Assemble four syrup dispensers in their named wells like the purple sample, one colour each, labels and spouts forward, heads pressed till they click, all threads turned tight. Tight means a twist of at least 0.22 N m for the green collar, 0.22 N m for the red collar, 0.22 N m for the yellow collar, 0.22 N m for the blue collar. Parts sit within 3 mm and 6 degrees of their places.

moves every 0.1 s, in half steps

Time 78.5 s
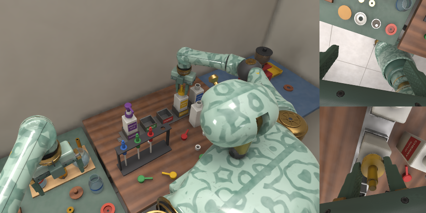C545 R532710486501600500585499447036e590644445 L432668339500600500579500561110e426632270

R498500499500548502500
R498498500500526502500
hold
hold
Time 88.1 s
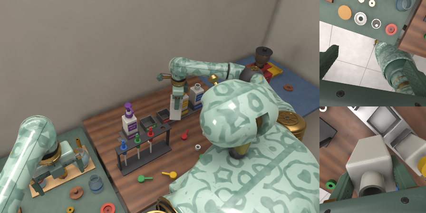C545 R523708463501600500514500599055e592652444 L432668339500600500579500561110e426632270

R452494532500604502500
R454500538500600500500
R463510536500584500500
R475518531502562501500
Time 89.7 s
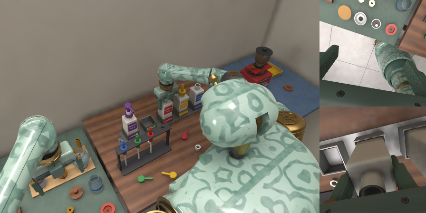C545 R511724472500600500585500553055e576656441 L432668339500600500579500561110e426632270

R500518498500500500500
hold
hold
R502500500
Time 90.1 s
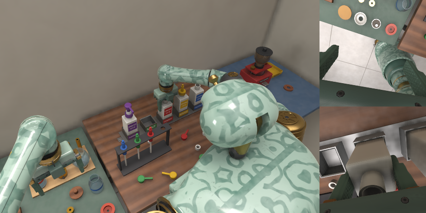C545 R511725472501600500585499553055e575658441 L432668339500600500579500561110e426632270

R502500500499500502514
hold
R500500500500500500500
hold
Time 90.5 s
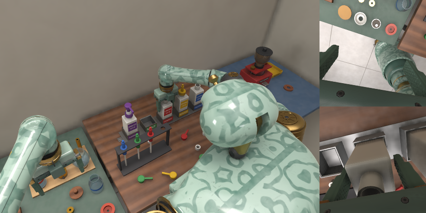C545 R511725472500600500585500553069e576658441 L432668339500600500579500561110e426632270

R500496500
R502478500e503482503
R501454498
R501420496
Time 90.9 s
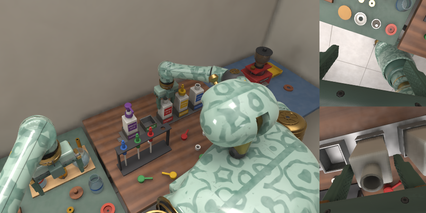C545 R512719472500600500585500553069e576654442 L432668339500600500579500561110e426632270

R503400489500496500500
R506414476502474500500
R509444461502446501500
R506472455503424503500
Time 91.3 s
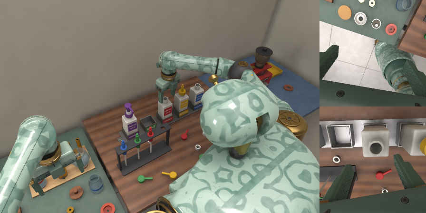C545 R513703466498600501568500574069e582647444 L432668339500600500579500561110e426632270

R502490458503410505500
R497504462501404506500
R495510464501404506500
R492512467501402506500
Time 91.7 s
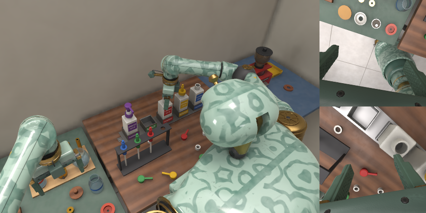C545 R512704458493600500502500600069e586651444 L432668339500600500579500561110e426632270

R492514469499402506500
R491518471499402504500
R491518473497402505500
R489518474497404505500
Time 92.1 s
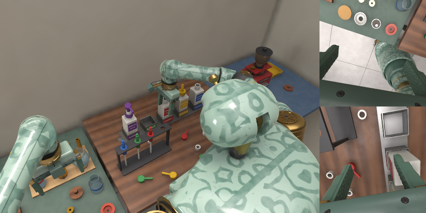C545 R510708452492599493434500575069e586657443 L432668339500600500579500561110e426632270

R489520474495404505500
R488520476495404503500
R488522476495402503500
R486524477494402501500
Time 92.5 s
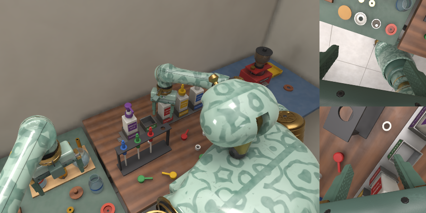C545 R507713447498599484401500512069e580663440 L432668339500600500579500561110e426632270

R485526479496404501500
R480532478496408501500
R473540476496418499500
R455554474498450499500
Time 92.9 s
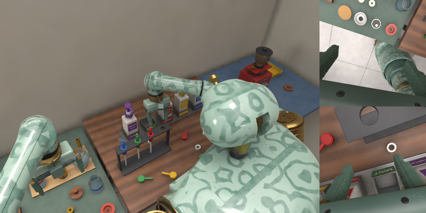C545 R502721442510598483413500450069e568668435 L432668339500600500579500561110e426632270

R438566474
R444558481
R462540489
R483518496
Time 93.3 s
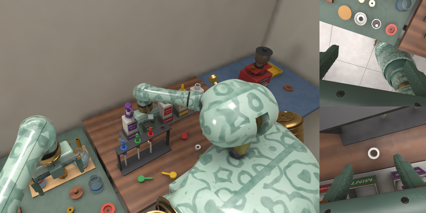C545 R491732438511598483415500447069e555672426 L432668339500600500579500561110e426632270

hold
R500500502
hold
R500502500500500500476
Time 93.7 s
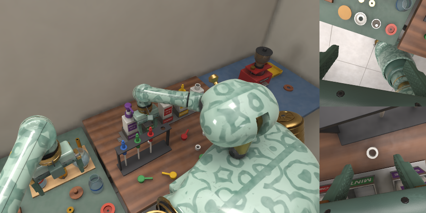C545 R491732438511598483415500448066e554672426 L432668339500600500579500561110e426632270

R501514498
R504530493
R506548490
R506558490500500502500
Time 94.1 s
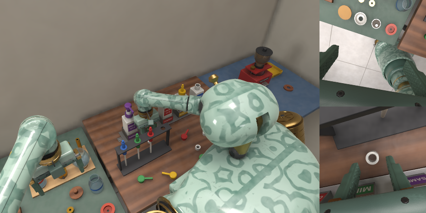C545 R492740437511598483415500448045e554675424 L432668339500600500579500561110e426632270

R504548493
R505532495
R503516497
hold
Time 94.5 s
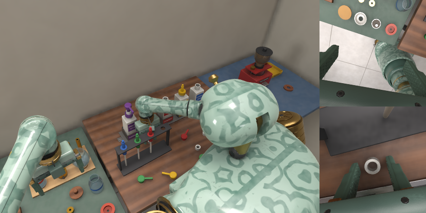C545 R493746436510598483415500448045e554679422 L432668339500600500579500561110e426632270

hold
R500498500500500500475
hold
hold
hold
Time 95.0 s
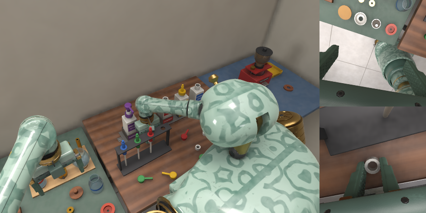C545 R493746436510598483415500448024e554679422 L432668339500600500579500561110e426632270

R502496500
R502478500500500500495
R503456503
R512424516
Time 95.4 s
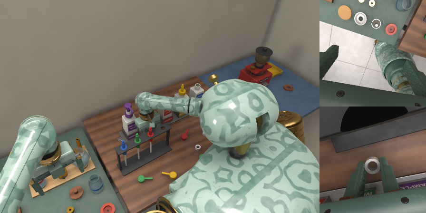C545 R493740437510598483415500448024e556677424 L432668339500600500579500561110e426632270

R525398527
R537390542
R547396557
R555404567
